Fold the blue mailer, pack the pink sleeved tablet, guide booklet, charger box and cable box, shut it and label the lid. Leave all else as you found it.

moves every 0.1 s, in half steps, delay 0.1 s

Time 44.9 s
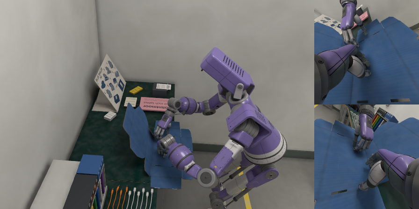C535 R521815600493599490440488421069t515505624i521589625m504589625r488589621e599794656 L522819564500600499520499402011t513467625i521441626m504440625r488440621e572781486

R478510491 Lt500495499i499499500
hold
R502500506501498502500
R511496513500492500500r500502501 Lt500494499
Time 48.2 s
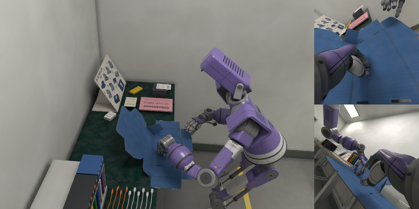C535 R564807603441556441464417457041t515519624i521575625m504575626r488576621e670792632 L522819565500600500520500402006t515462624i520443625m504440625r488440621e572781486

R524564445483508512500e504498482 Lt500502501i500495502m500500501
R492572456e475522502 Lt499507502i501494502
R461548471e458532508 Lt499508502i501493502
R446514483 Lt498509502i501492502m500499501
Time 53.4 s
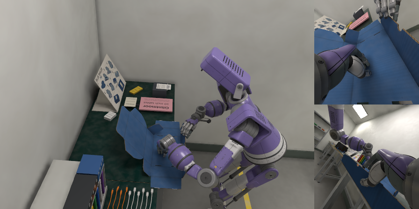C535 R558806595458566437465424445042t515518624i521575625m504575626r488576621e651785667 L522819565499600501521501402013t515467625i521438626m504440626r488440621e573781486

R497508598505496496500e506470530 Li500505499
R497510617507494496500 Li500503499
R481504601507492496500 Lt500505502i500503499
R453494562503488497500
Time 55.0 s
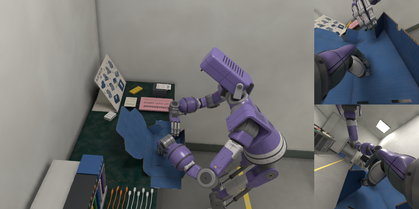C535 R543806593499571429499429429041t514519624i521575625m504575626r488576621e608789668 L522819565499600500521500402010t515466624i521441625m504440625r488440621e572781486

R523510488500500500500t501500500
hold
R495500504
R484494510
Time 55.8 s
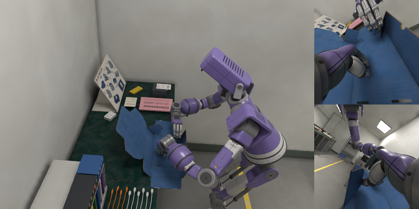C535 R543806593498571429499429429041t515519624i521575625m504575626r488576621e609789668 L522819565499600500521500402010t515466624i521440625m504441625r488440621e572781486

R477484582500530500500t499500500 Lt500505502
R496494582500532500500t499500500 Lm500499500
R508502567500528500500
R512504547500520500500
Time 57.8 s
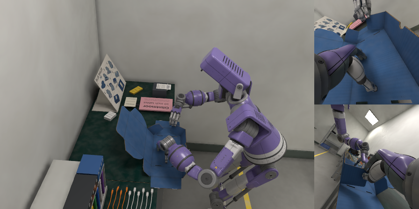C535 R540803616479571433480429432006t516538623i521558625m504560624r488559622e623782678 L522820565499600502521502402094t516510623i521403625m504398623r488410622e573782486

Rt500501500i500498500m501500500r500496500 Lt499490502m500507502
Rt501510497i499493498m500498499 Lt499491501
Rt500498501i500501500m500499500r500501500 Lm500507501
Rt499495502m500500501 Lt499491501m500507501
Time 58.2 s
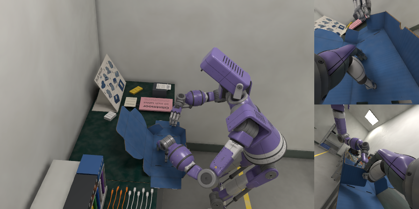C535 R540803616479571433480429432003t516540623i521557625m504559624r488556622e623782678 L522819565499600501521501402088t516506624i521407625m504400624r488410622e573782486

Rt499493502 Lm500502501
hold
Rt500499500
Lt499485502i500508501m500505501
Lt500466500i500518500m500511501
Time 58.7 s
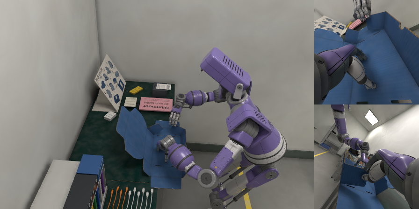C535 R540802616479571433480429432011t515533625i521560625m504560625r488560622e623782678 L522819565499600501521501402087t516505624i521407625m504399624r488410622e573782486

Rt500501500 Lt502449494i500528498m500517500
R498494501 Lt503447492i500528498m500517500
R498484501 Lt503455489i500517498m500514499
R495466497503500497500 L503518501t502480494i500499500
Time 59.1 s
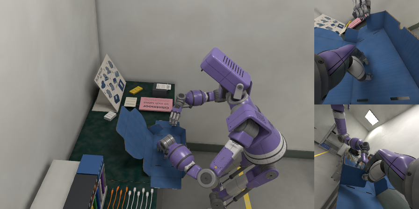C535 R540801616479571433480429432011t515534625i521560625m504560625r488560622e623782678 L522819564499600500521500402024t517464621i521435624m504416624r488410622e572781486

R492448490508500497500e486466528 L503502490t498525506i500487503m500508502r500514500
R482448470523500492500e461452534 L502486476497498499500t497535508i500478503m501502503r500509500
R469470445542500486500 L497468459499494498500t498533505i501473501m501494502r500500499
R457486428556500483500 L487466430502490499500t499520500m500488500r500491500
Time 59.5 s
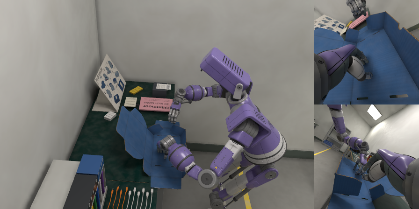C535 R537793612483579442477439424010t515534625i521560625m504560625r488560622e619776683 L522817562500600500522500402044t515480624i521420626m504422626r488420622e573781485

R454492425559502482500 L479486400503482501500t500511500i500494499r500492500
R453494423562502483500 L474502378505476503500i500502500
R453500423562502483500 L473508370505474503500
R459522436551502487500 L471508370504474501500
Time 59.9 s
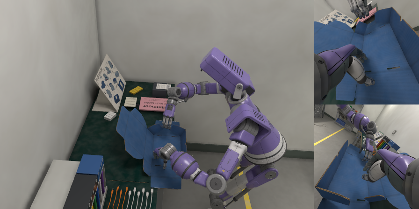C535 R528792597494598481472480406010t515534625i521560625m504560625r488560622e592769679 L517814540499600503535503406070t515495624i521410625m504411625r488411622e580775473

R475558456529502492500 L472508372504476501500
R490588472512502498500 L462508382503478501500
R499600484 L444510403503482501500
R501596489500500500500 L417512431501488502500
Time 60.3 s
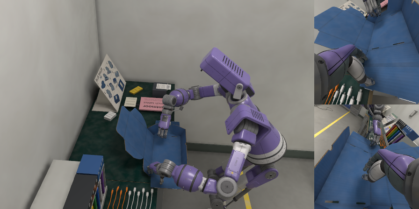C535 R523806589500600500470500405010t515534625i521560625m504560625r488560622e577771666 L510816514497600505550506414070t515496625i521411625m504411625r488410622e589769463

R498572494 L394514468
R499552498 L403512514
R500536500 L452506563498500501500
R503524501 L503492566499502503500
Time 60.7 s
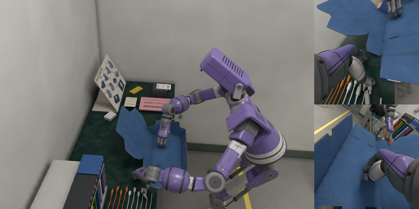C535 R523819588500600500470500405011t515534625i521560625m504560625r488560622e580777664 L491819511497600506553507416070t516496625i521411625m504411625r488410622e576771472

L543472534503510503500
L565460503506516504500
L573458503510522505500
L574464519512526504500e543484460
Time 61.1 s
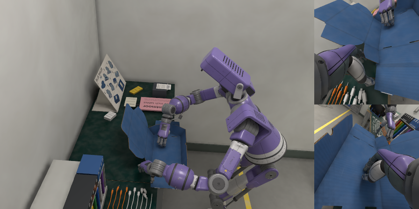C535 R523819588499600500470500405010t515534624i521559625m504559625r488560622e580777663 L501812517494599509546511412070t515496625i521411625m504411625r488410622e580771470

L569474536511528502500
Rt500499500 L554486535509522501500
Ri500500501 L525494517506512500500
hold
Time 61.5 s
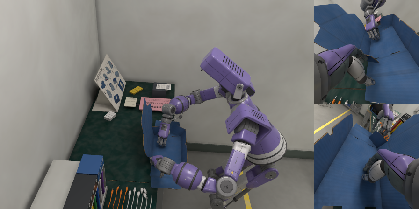C535 R523819588499600500470500405010t515534624i521559625m504559625r488560622e580777663 L514807523494598517531518407070t515496625i521411625m504411625r488410622e588769463

R503524501 L498502501
hold
Ri500503500 L511504515
Rt499501500 L533504542496502499500
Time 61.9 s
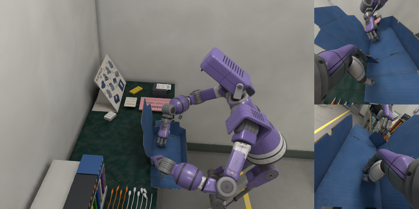C535 R523819588499600500470500405011t515533624i521558625m504559625r488560622e580777663 L514807524494598518530519407070t515496625i521411625m504411625r488410622e588769463

Ri500503501 L546508562493500498500
Rt499501501i500503501 L542512574492492496500
L527518580494484496500
L509522582495480497500
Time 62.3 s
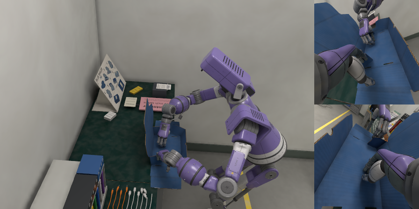C535 R523819588499600500470500405010t515534624i521559625m504560625r488560622e580777663 L523809537495599513534514407069t515496625i521411625m504412625r488410622e589771463

Rt499501500 L489528580497476499500
L468530574500470500500m501499500
L460526556501470502500
L463520534500478500500m500499500
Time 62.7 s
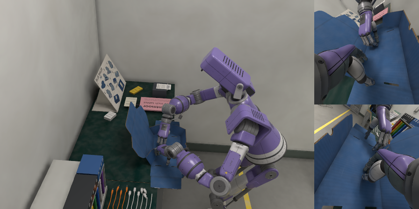C535 R523819588499600501470500405010t515534624i521559625m504560625r488560622e580777663 L521814551495599510549512413070t515496625i521411625m504411625r488411622e585779473

Rt499500500 L474512517500488500500
Ri501503501 L487506506
L499502496500502500500
L507498489500506500500r500499500
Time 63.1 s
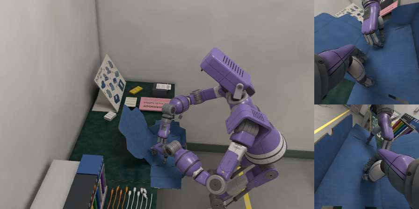C535 R523819588499600500470500405010t515534624i521559625m504560625r488560622e580777663 L516816556493599510557512419070t515496625i521411625m504410625r488411622e583783479

Ri500503501 L518490477500514500500
L531482462500522500500
L531476443500526500500
L523472425503528501500
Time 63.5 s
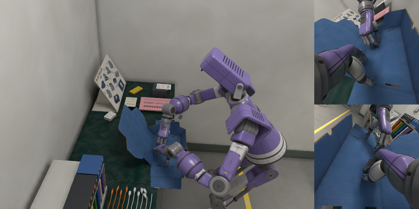C535 R523819588499600500470500405010t515534624i521559625m504560625r488560622e580777663 L521814550494599510548512413070t515496625i521411625m504410625r488410622e585780473

L503474416504526501500
Ri500504501 L481478413506522500500
L464484419506518500500
L457490430506510500500
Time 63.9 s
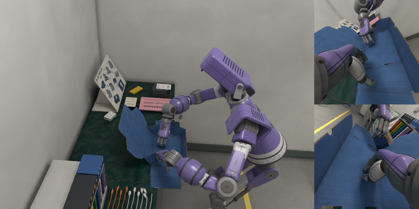C535 R523819588499600500470500405010t515534624i521559625m504560625r488560622e580777663 L521808533495599515531516406070t515496625i521411625m504410625r488410622e589770463

L461496448504502501500
L469500466500496500500
L482502485500494500500
L492502494
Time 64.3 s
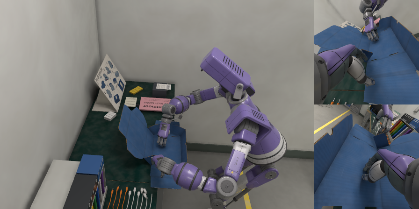C535 R523819588499600500470500405010t515534624i521559625m504560625r488560622e580777663 L514807523495598517530518406070t515496625i521411625m504410625r488410622e588768463

hold
hold
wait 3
Rt498500501 L496502499
L494502500
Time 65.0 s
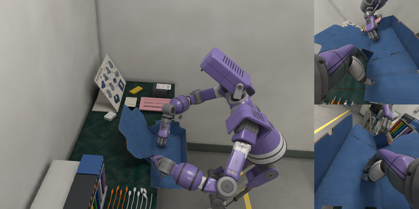C535 R523819588499600500470500405010t515534624i521559625m504560625r488560622e580777663 L514807523494598518531519407070t515496625i521411625m504410625r488410622e588768462

Ri501505502
hold
Ri500503501 L498502501
Rt498499500
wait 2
R498502501500500500500t498499500
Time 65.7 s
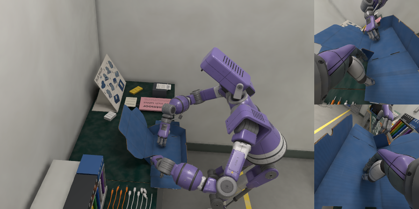C535 R523819588499600500470500405010t515534625i521560626m504560625r488560622e580777663 L513807523494598518531519407070t515496625i521411625m504410625r488410622e588769463

hold
Rt499499499
Rt501500500i500500499
hold
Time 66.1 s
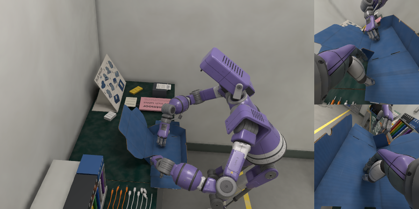C535 R523819588499600500470500405012t513534624i521561626m504560625r488560622e580777663 L513807523494598518531519407070t515496625i521411625m504410625r488410622e588769463

R502506499i500499499
R507516502499500498500 L500498500
R511524501t501500500i500498500 L501496502
R509526501t502500500
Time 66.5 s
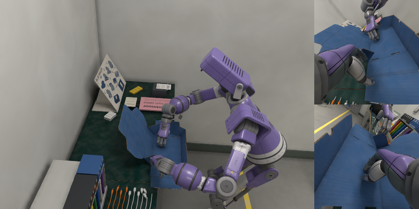C535 R523819588499600500469500405011t513535624i521561625m504560625r488560622e580777663 L513807523494598518531519407070t515496625i521411625m504410625r488410622e588768463

Rt504499500
hold
Rt505500500
Rt506500501 L501500496t500497500i500504500m500504500r500504500
L504500486t500491500i500510500m500509500r500509500
R507524502t507501501 L513498475503500501500t500489500i500512500m500512500r500512500
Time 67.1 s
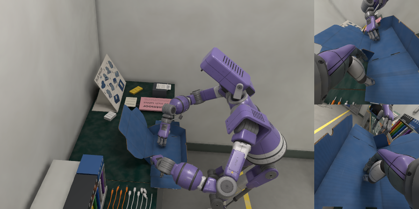C535 R523819588499600500469499405011t512534624i521559625m504559625r488560622e580777664 L513806523494598518531519407069t515495625i521412625m504411625r488411622e588768462

L528498463508498504500t500489500i500506500m500510500r500510500
Rt508500501 L545498464517496507500t500497500i500505500m500505500r500505500
L560502478529496509500t500497500m500503500r500503500e583468459
Rt509500501 L569506491536494513500t500500499i500502500r500501500
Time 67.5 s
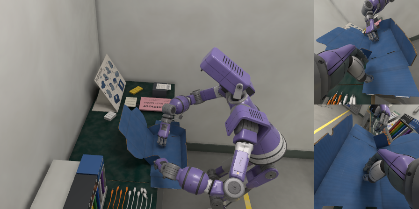C535 R523819588499600500469500405010t512534624i521560625m504559625r488560622e580777664 L519806517491597523532525409046t515484625i521422625m504423625r488423622e597765457

L571506499539492514500t500490498i500505499m500504499
Rt510500501 L575508502539492514500t499500500i500501500m500501500e607536510
L578508501541492516500t500500501m500499500e617564534
Rt510499501i500499501 L590510503539492514500t500503501e624560547
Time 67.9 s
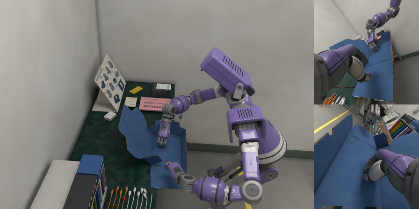C535 R523819588499600500469500405010t513535624i521560625m504559625r488560622e580777664 L534806517480586547532551421037t515479623i521427625m504426625r488424622e617764453

Rt510499501 L602512508531494511500i500499500m500499500
L582510536519496506500
Rt511499500i500501500 L545510565
L514506554
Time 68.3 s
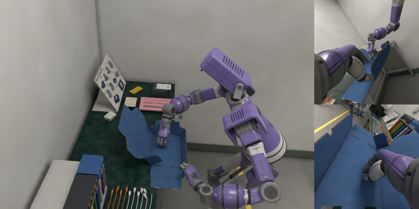C535 R523819588498600500470500405009t513534625i521558626m504559625r488560622e580777664 L552807520470572563531570435041t515481625i521425625m504425625r488424622e641774463

hold
Rt511499500i500501500 L501500502
Ri500502500
R498500501500500500500
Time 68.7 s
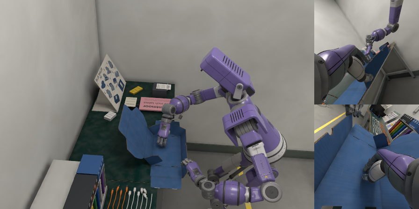C535 R523819588499600500470499405010t515534624i521558625m504559625r488560622e580777664 L554808527470571564531570436042t515481625i521425625m504425625r488424622e642775465

hold
Rt502499500
R502502499t493500500
hold
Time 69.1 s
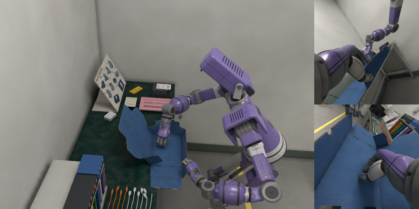C535 R523819588499600500470500405011t524533624i521560625m504559625r488560622e580777664 L554808527470571564531570436042t515481625i521425625m504425625r488424622e643775465

Rt492501500
R504508499t494500500i500499500 L497502503
R508520497501500497500t495500500 L494500508
R508522499t496500500 L480496509500504500500
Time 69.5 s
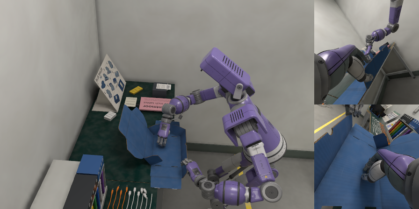C535 R523819588498600500470499405010t516534624i521560625m504559625r488560622e581777664 L554808527470571564530570436042t515481625i521425625m504425625r488424622e642775465

R504524501i500501500 L456488507501510502500
R503524501499500498500 L437482513500520500500
L431474528500528500500
L436474543500530500500
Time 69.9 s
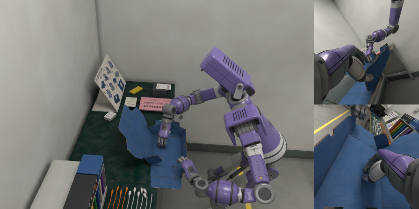C535 R524819588499600500469500405010t513534624i521559625m504559625r488560622e580778663 L547806529475571566525571434042t516482625i521425625m504425625r488424622e631777463

Rt500500501 L446478558500532500500
L465486571500532500500t499498500e402516523
Ri500502501 L482492578500532500500
Ri500501501 L501504578500530500500t499497499
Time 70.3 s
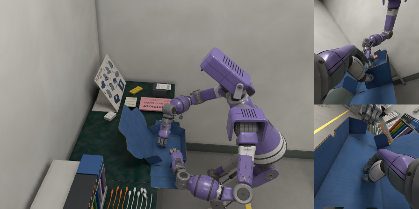C535 R524819588499600500469500405010t513535624i521559625m504559625r488560622e580777663 L537801541491571570509571430043t515483625i521425625m504425625r488424622e608781465

Rt501499500 L516516573500526500500
L532528563500518500500
R503524501i500501500 L542536555500510500500
Rt502500501 L543532538500504500500
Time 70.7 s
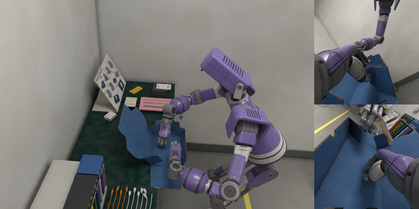C535 R524819588499600500469500405010t513534624i521559625m504559625r488560622e580777663 L540804556504571570496571429041t514481624i521425625m504425625r488424622e599786473

L534520520t501500501
L520512508
Rt503500501i500501500
L495498497
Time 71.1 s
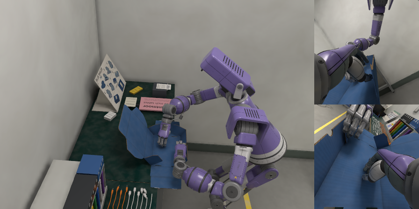C535 R524819588499600500469500405010t514534625i521559625m504559625r488560622e580777663 L548809562505571570494571429040t514480624i521425625m504425625r488424622e603788474

Rt503499500 L484492491t502501500
L467482477t502501500
Ri500499500 L450470464500498500500t502502500
L450466445500488500500e487474475
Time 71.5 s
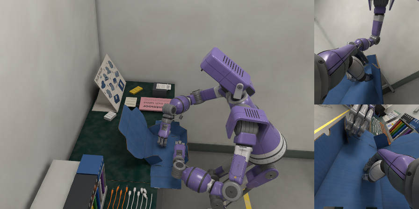C535 R524819588499600500469500405010t514534624i521560625m504559625r488560622e580777663 L545807560506571570494571429040t515480624i521425625m504425625r488424622e601788474

Rt503499501 L462472431500476500500t500501500
L478484423500470500500t499500500
Rt504500501 L492496420500468500500
L504504435500474500500
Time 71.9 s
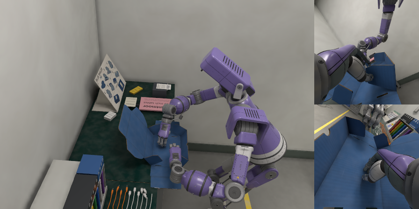C535 R523819588499600500469500405010t514534624i521559625m504559625r488560622e580777663 L537801546495571570504571429042t516482624i521425625m504425625r488424622e604782467

L507506458500482500500
L505504477
hold
hold
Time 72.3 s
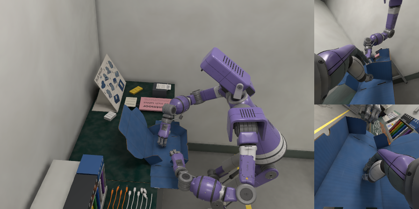C535 R523819588499600500469500405010t514534624i521559625m504559625r488560622e580777663 L538801536485571569514571431042t515482624i521425625m504425625r488424622e613779463

Rt504499500
L498502501t500501500i500499500m500499500r500499500
Rt505499500 L502508493502498499500t500507500i500493500m500493500r500493500
L509514482504496501500t500512500i500488500m500488500r500488500e518498498
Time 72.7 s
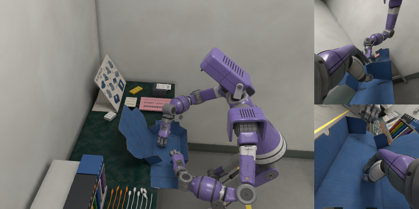C535 R523819588499600500469500405010t514534624i521559625m504559625r488560622e580777663 L538802536485571569514571431043t515482624i521424625m504424625r488424622e614779463

Rt505500501i500501501 L523528463507494502500t500512500i500488500m500488500r500488500
L536542444510494503500
L550558424514492504500
L558568409516488505500
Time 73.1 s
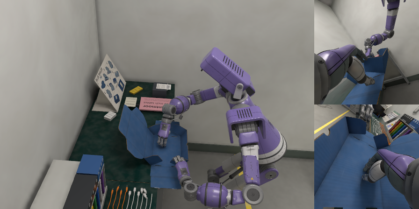C535 R523819588499600500469499405010t515534624i521559626m504559625r488560622e580777663 L543808527481566572516575436068t515495625i521411625m504411625r488411622e621779463

Ri500502500 L565576398518486504500e556514523
L564576396518486504500e538524531
L558582404516488505500e511536539
L549590420516490503500e478538535
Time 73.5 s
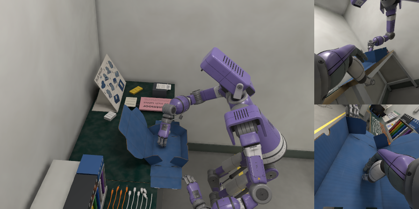C535 R523819588499600500469500405010t515534624i521559625m504559625r488560622e580777663 L557823505471555578518583448069t515495625i521411625m504411625r488410622e633783469

L518588454509494501500
Rt505499501 L485582492
L461558522500502500500
Rt506499501 L452524533
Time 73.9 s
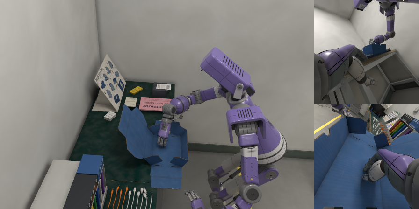C535 R523819588499600500469500405010t515534624i521559625m504559625r488560622e580777663 L560838498466550580519587454069t515495625i521411625m504411625r488410622e624791476

L457488529
L468458517
L477436508
L484420503e543476471
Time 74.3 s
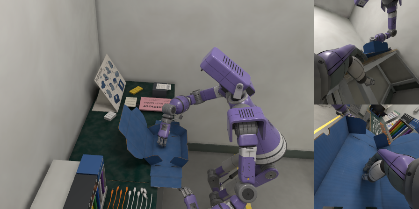C535 R523819588499600500469500405010t515535625i521560625m504559625r488560622e580777663 L551836503467550580519587454069t515495625i521411625m504411625r488410622e620793478

L484416508500506500500e527472468
L475416515502512499500e501476472
Rt505498500 L464424525502518499500e474484479
L457428534500524500500e454488482
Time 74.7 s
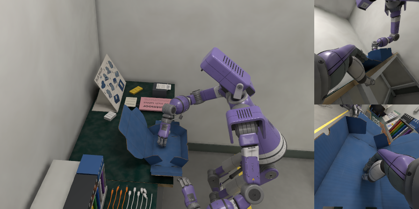C535 R523819588499600500469500405010t515535625i521560625m504559625r488560622e580777663 L547818506472550582516586452069t515495625i521411625m504412625r488410622e625788472

L455436541500526500500e439492489
L453440548502528499500m499498500e430496498
L449448555502528499500e418498509
L448458558500528500500
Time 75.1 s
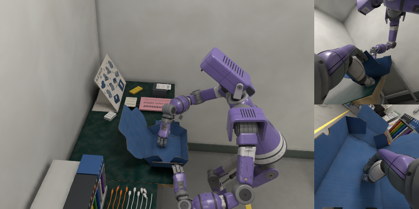C535 R523819588499600500469500405011t515534624i521559625m504559625r488560622e580777663 L538805515489550586507587450069t515495624i521412625m504411625r488410622e613786470

L450466563501524502500
Rt505500501 L456474570504520501500i499498500m501500500
L469484559504512499500
L481492542504504499500i499497500
